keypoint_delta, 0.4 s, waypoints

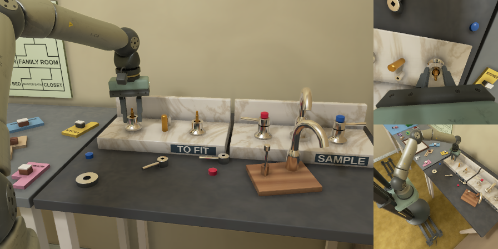R -172 385 970, 0 100 0, -100 0 -5, 32. Base. Camera 460, -1 39 92, 100 3 0

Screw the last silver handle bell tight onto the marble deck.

R500500499514500488485500510 B500500500
